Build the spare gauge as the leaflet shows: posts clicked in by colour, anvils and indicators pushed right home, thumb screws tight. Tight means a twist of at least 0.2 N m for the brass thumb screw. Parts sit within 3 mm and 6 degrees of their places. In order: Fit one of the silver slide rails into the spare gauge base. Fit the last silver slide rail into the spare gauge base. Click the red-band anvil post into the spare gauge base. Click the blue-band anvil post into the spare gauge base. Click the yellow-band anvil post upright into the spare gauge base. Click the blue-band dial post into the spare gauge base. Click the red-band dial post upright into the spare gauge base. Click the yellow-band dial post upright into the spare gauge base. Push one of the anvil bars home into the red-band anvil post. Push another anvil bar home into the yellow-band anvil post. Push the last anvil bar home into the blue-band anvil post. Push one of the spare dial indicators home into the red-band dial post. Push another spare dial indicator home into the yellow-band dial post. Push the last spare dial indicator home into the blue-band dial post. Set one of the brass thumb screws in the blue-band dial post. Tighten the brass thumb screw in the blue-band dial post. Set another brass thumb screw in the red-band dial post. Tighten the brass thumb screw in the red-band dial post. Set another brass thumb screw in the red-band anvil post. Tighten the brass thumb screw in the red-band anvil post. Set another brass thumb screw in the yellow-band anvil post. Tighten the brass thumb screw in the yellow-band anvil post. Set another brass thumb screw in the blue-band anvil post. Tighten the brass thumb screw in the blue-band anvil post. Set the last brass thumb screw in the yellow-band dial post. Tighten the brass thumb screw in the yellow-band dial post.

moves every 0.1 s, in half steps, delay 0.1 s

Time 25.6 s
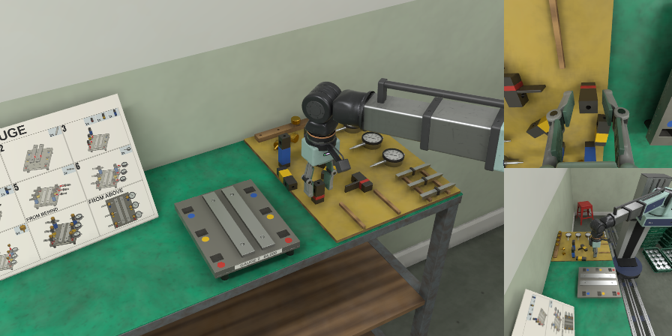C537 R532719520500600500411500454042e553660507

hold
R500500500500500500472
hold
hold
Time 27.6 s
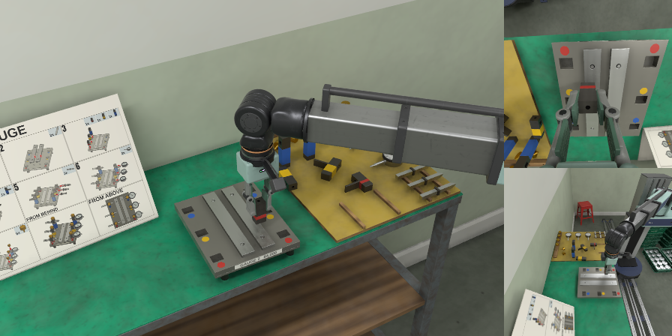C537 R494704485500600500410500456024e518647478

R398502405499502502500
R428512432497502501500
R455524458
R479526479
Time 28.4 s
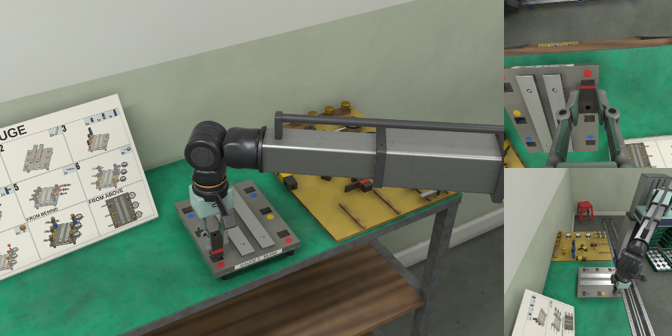C537 R474708467500600500410500457024e499651463

hold
R500506500
R500512500502500501500
R501518498
R501520498
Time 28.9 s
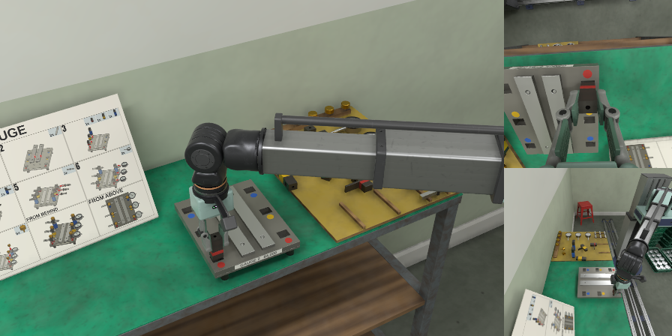C537 R474709467500600500410500457024e499652463

R500518500
R500518500
R500518500
R500520500
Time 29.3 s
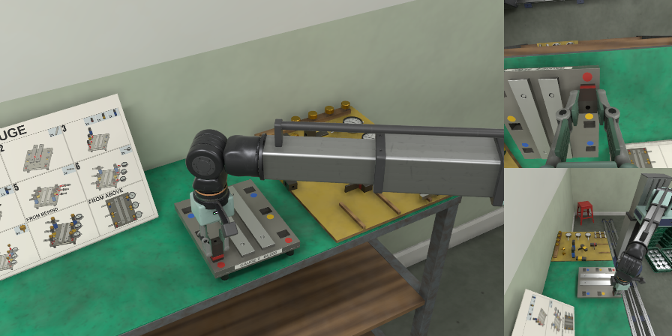C537 R474713467500600500410500457024e499655462

R500520500
R500522500
R500524500
R500520500
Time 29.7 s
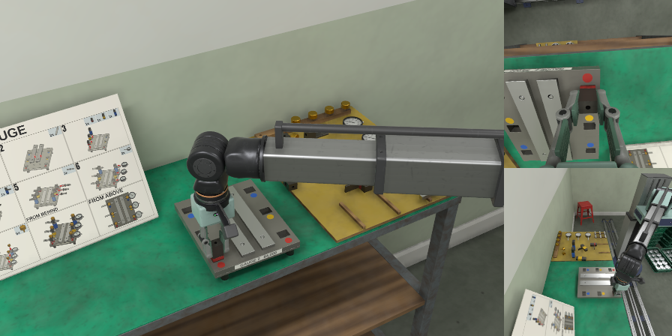C537 R474713467499600500410499457024e499656462

R500506500
R500494500
R500490500
hold
hold
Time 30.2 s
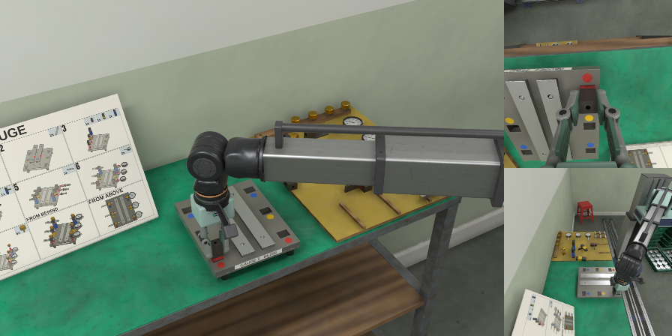C537 R474713467499600500410499457023e499656462

hold
R500496500501500498514
R500498500
R500500500
hold
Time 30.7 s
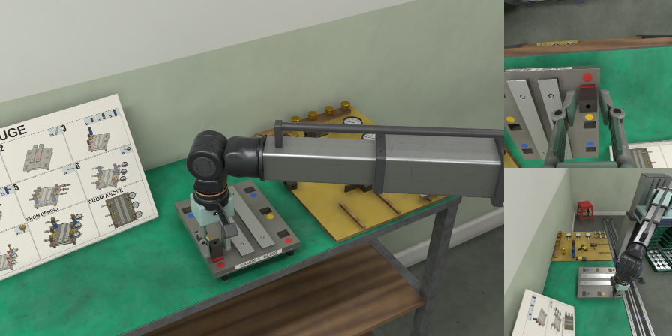C537 R474713467500600501410500457038e499655462

hold
hold
hold
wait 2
R500474500
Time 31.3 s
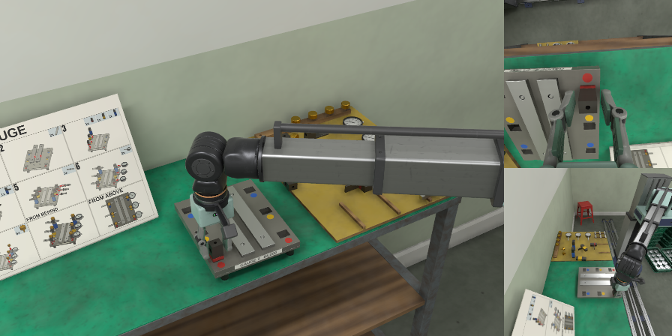C537 R474713467500600501410500457038e499656462

R503446503
R510414522
R522402547500500500504
R539414588
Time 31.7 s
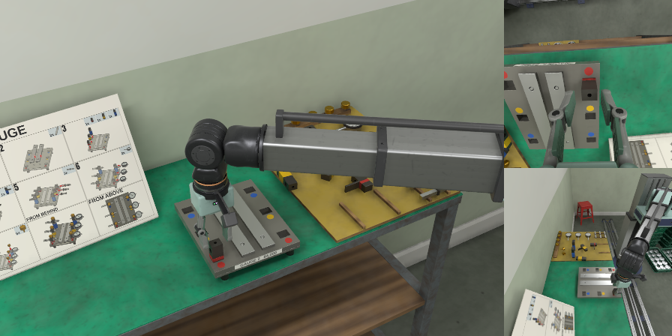C537 R475705468500600501410500457038e499650463

R554438619
R564466641
R566484649
R567494651500498500500
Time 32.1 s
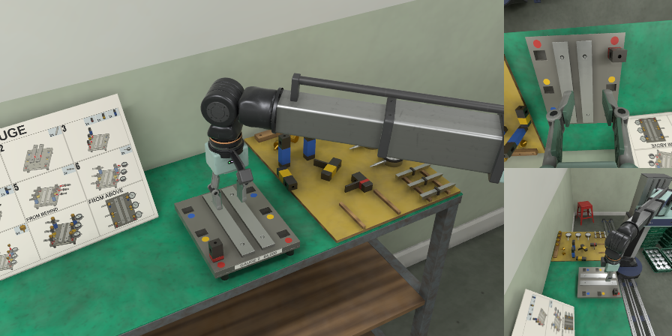C537 R483695486500600500410500457042e506640477

R568500654
R568500654
R568500654
R569500652
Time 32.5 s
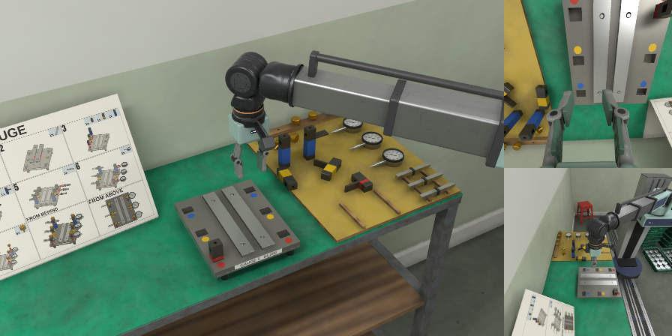C537 R494694511500600500410500456042e516639498

R569500652
R569500652
R566502649
R561502637500498500500
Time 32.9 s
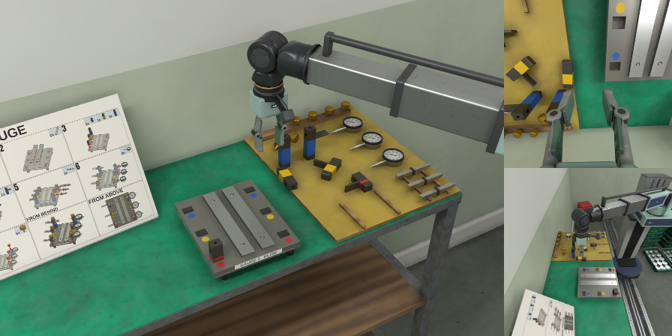C537 R505694535500600500410500456042e526639520

R554504619
R538514585
R523526550
R511526525
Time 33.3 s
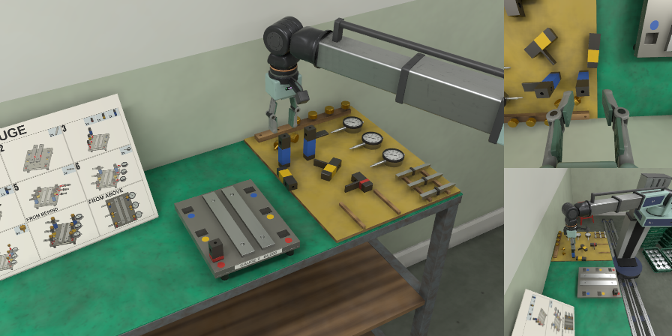C537 R513696554499600500410499456042e533640538

R505520509
hold
hold
hold
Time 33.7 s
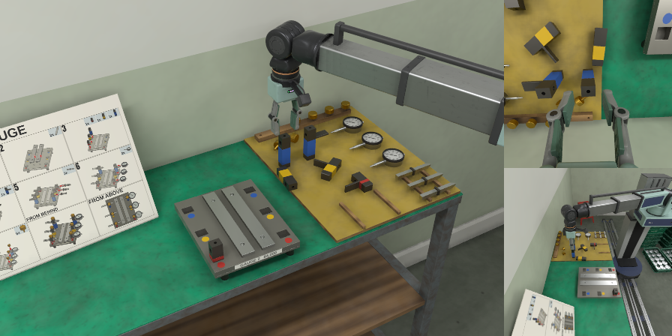C537 R514699556500600500410500455042e534643541

hold
R500520500
R497538501
R497556501
R498558499
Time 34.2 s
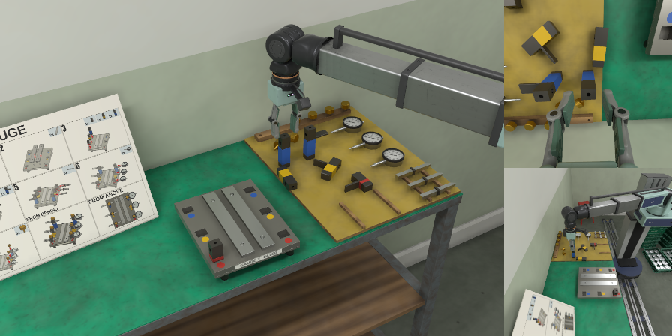C537 R514702556500600500410500456042e534645540

R500542500
hold
hold
R500502500500500500460
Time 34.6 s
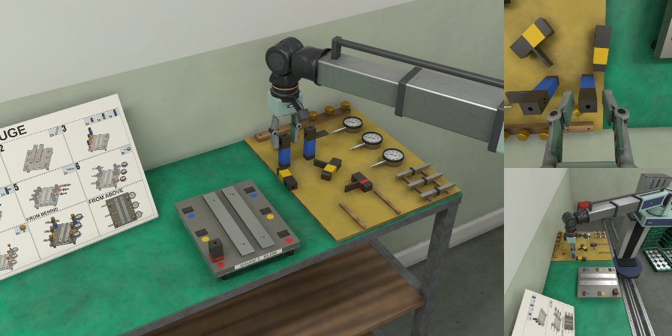C537 R514709556500600500410500456042e534651541

R500500500500500500460
R500500500500500500460
R500500500500500500464
hold
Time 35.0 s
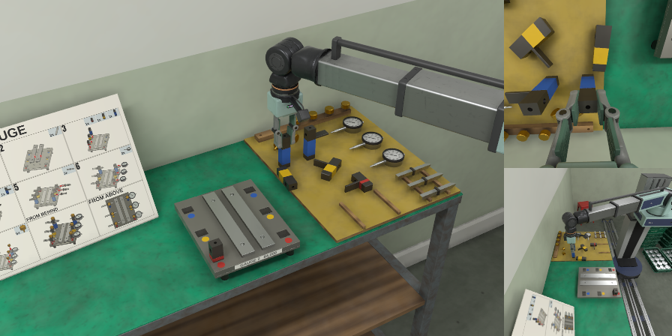C537 R514709556500600500410500456023e534652541

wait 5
R498472499
R494446495
R469422473
R441416447
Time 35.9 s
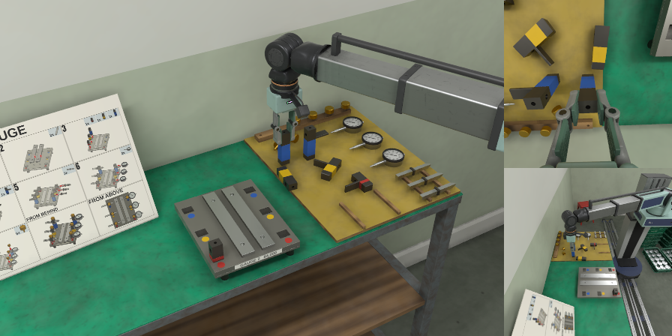C537 R514704555500600500410500456024e534649540

R407434418
R387458400
R376478391500502500500
R371490387
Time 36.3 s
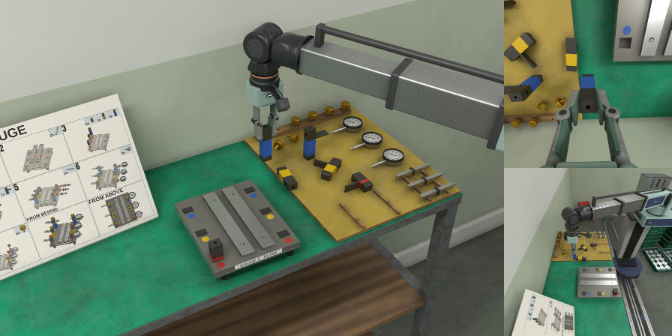C537 R499695543500600500410500456024e523639532

R369496386
R369498386
R371498387
R375498388500502500500
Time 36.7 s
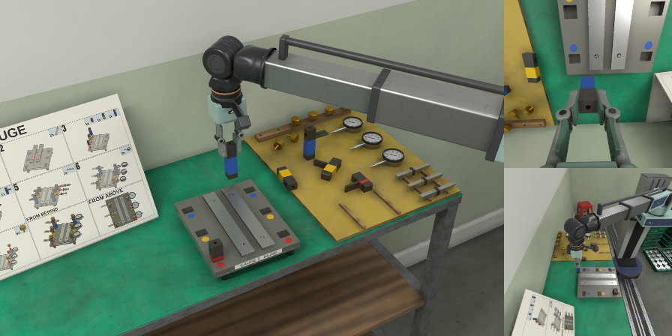C537 R478694525500600500410500456024e503639516

R384498397
R400500411
R428512436
R456524460
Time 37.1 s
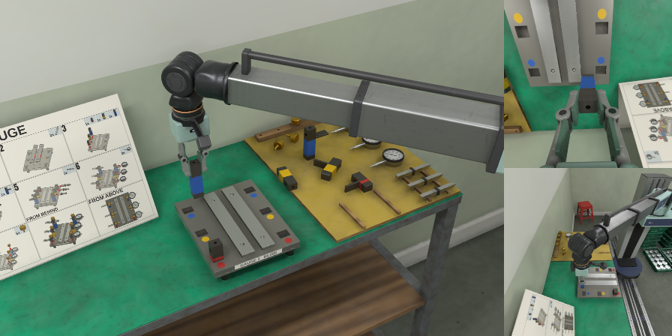C537 R460694509501600501410501457024e485639502

R480524482
R491518491
hold
hold
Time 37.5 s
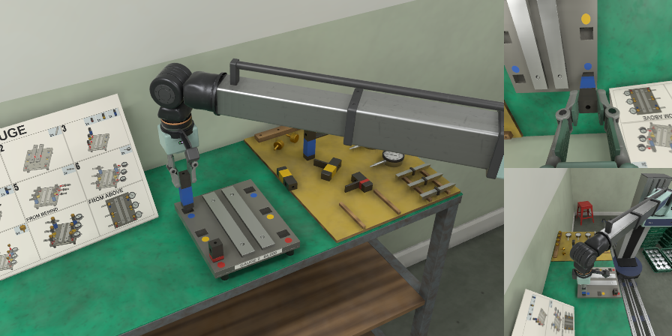C537 R456698505500600500410500457024e480642497

hold
hold
R502504501
R502510501
R502516501
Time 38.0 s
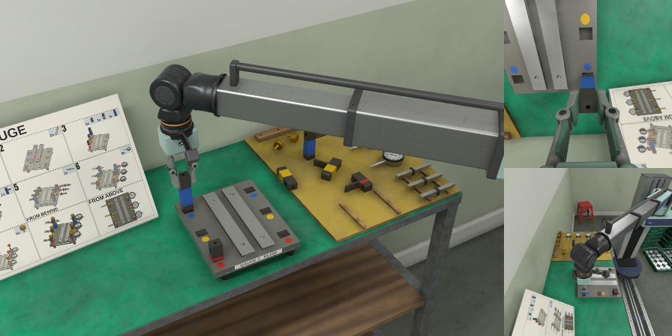C537 R456699505500600500410500457024e480642497

R500518500
R500518500
R500518500
R500518500
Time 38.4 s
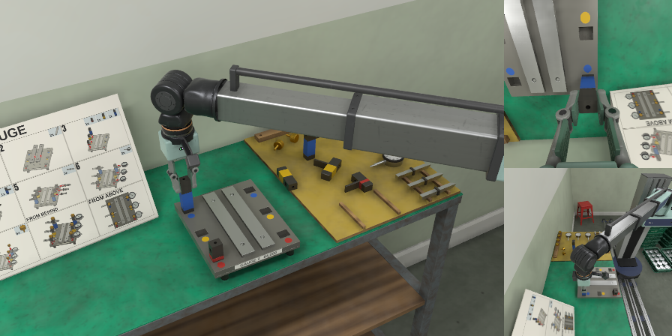C537 R456702505500600500410500457024e480645497

R500518500
R500518500
R500522500
hold
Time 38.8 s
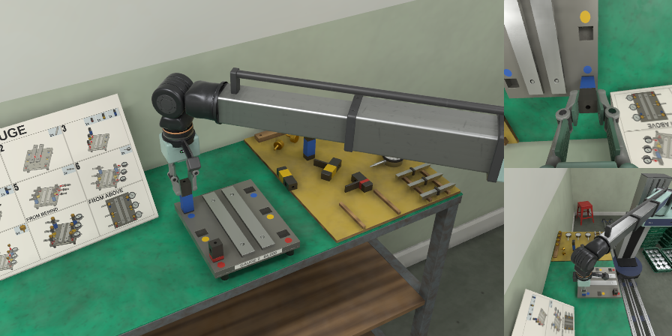C537 R456703505500600500410500457024e480647497

R500520500
R500506500
R500492500
R500490500
hold
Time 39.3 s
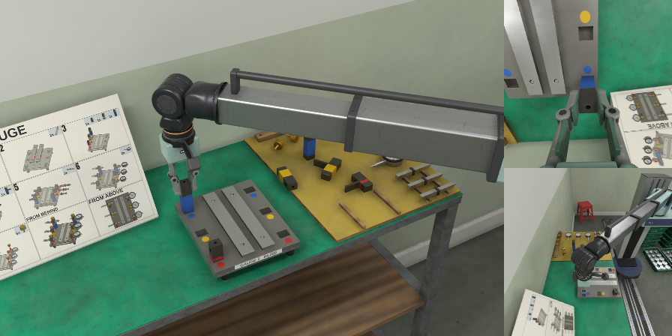C537 R456704505500600500410500457024e480647497

hold
R500496500500500500514
R500500500
hold
hold
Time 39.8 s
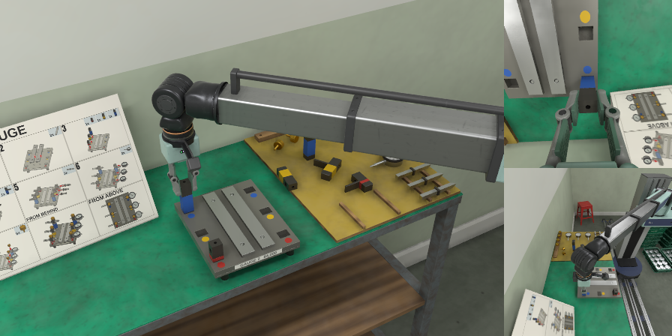C537 R456703505500600501410500457030e480647497

hold
hold
hold
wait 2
R500472500500498500500
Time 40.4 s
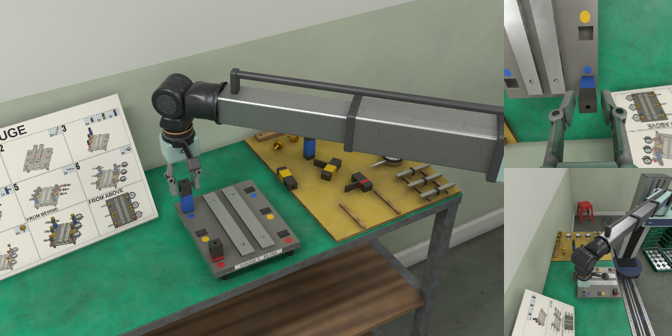C537 R456704505500600500410500457038e480647497

R505442502504490502500
R529408513514458502500
R558398526527422503503
R593414542539390500500
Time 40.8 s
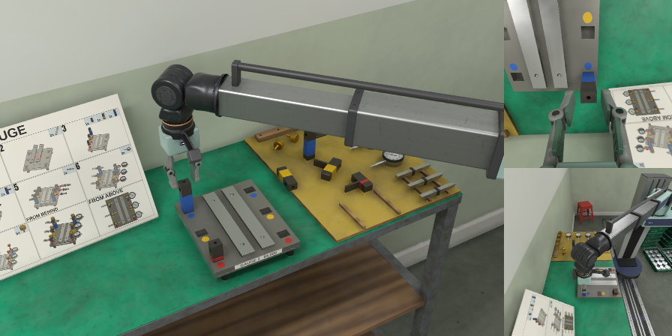C537 R457697506499600502412500452038e481641497

R615442552546374495500
R626470557552366486500
R626486557558364478500
R624494556562366471500
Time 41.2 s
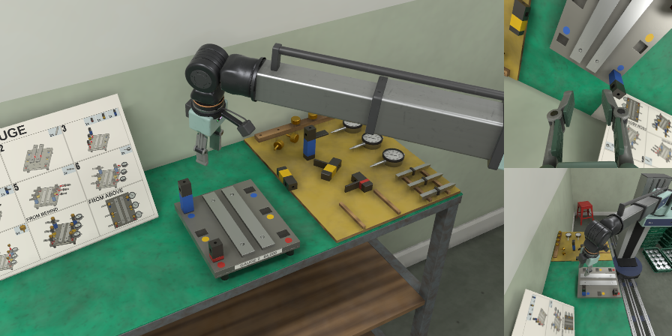C537 R473685513492597523458517411041e501632492

R620496555566370462500
R618500554567374454500
R617504553570378446500
R617520553572384438500
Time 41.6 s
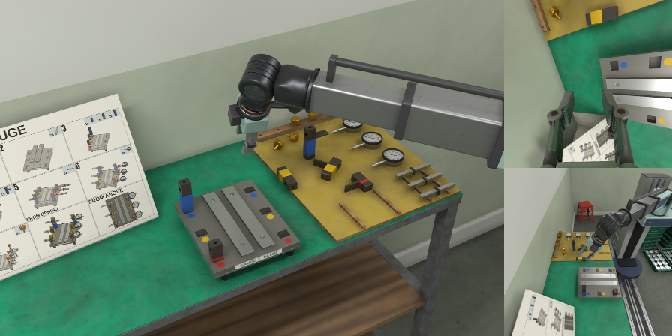C537 R493684522483587546531549419041e526637487

R612538549575390431500
R597572542579398424500
R578598536580404420500
R551618523575416422500
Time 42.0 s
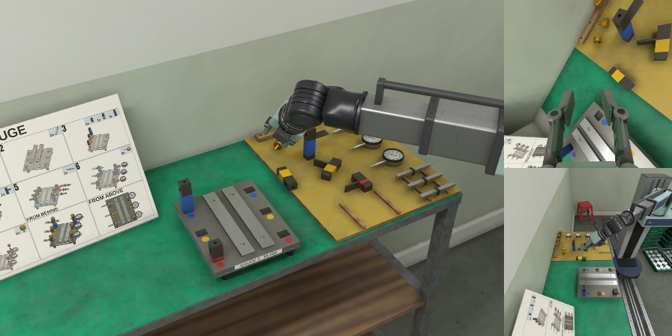C537 R511689530476571566584549478041e547649483

R529622513567432429500
R512608503549452445500
R504586500532472464500
R500554500
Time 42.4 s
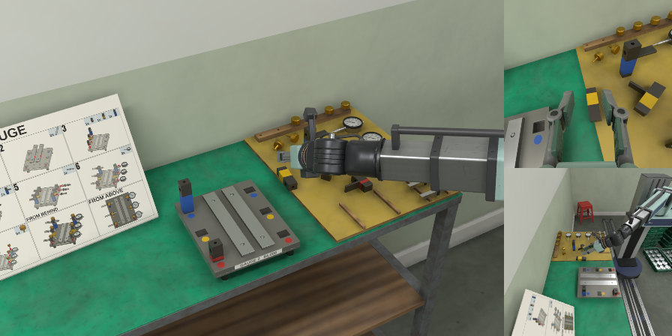C537 R517708533470553579595510529041e557673479

R500530500
R500512500501498498500
hold
hold
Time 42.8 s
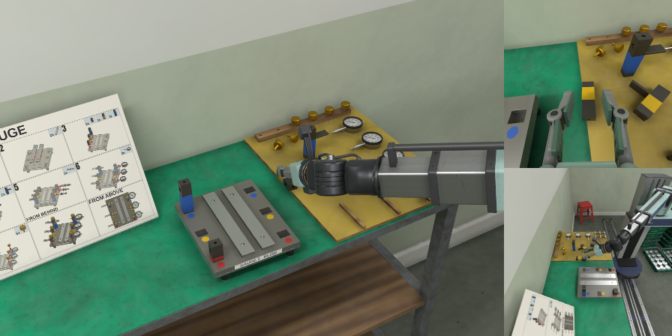C537 R517715533470550581594500535041e557681478

hold
R500520500
R500540500
R500558500
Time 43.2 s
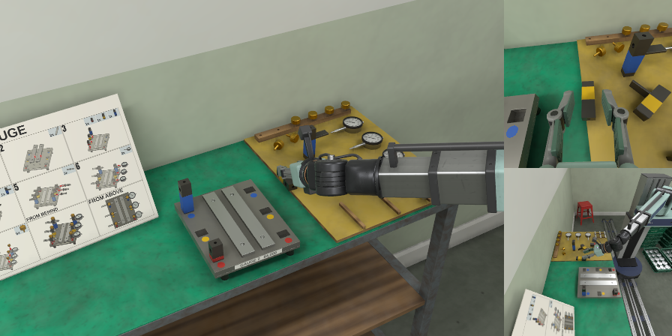C537 R517715533470550581594500535041e557681479

R500560500
R500544500
hold
hold
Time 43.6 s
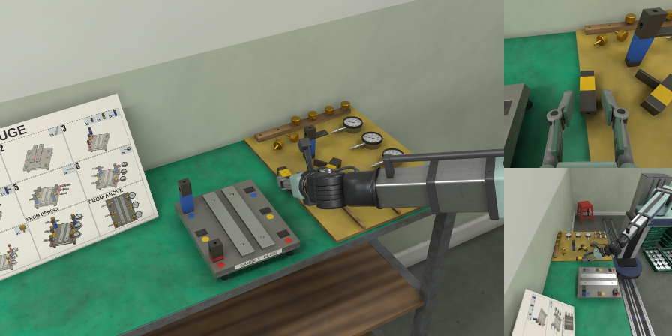C537 R517724533470550581594500535041e557688479

R501502498500500500460
hold
hold
hold
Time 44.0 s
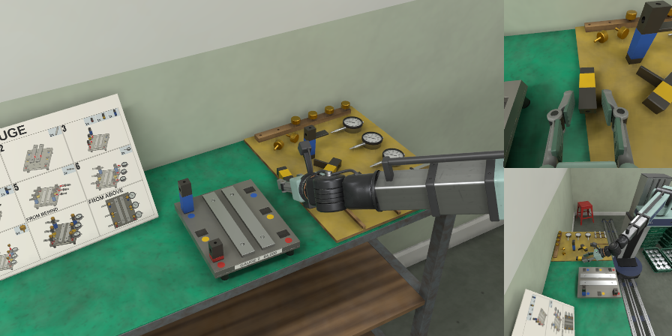C537 R517725533470550581594500535035e557689479

hold
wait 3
R500472500496500498500
R498442499491500496500
R490400493475500488500
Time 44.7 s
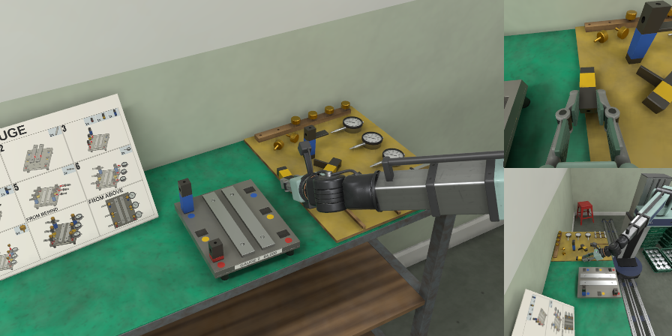C537 R517725533470550581594500535024e557689479

R477378479456500480500
R446378454436498471500
R418394430421498466500
R389428406410496461500
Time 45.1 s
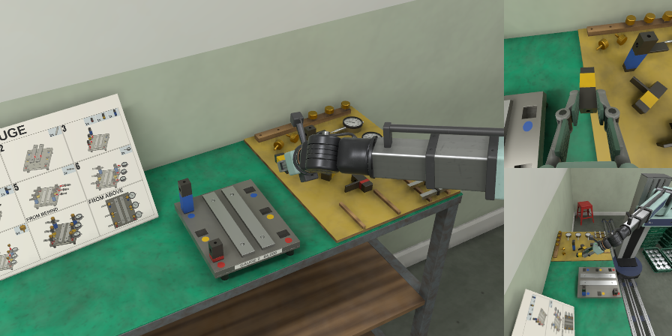C537 R515708531476568569594498534024e551666482

R373458392403494458500
R364480383398494458500
R362490383398494458500
R362494383401494462500
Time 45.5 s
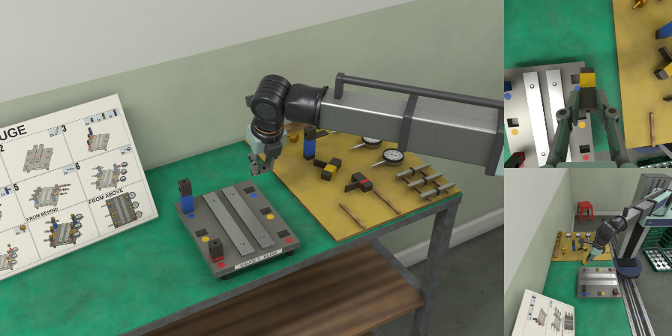C537 R497700515493596525593496538024e524645492

R365496386408494465500
R376498395420496468500
R390500408435498475500
R420512435454500481500
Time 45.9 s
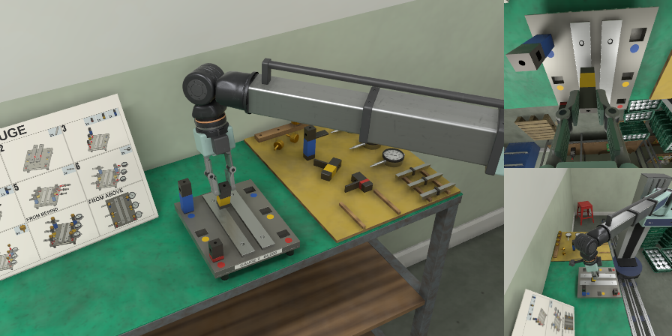C537 R475699497513596475591499542024e491645502

R450524460472500489500
R476528480485500493500
R491522491
hold
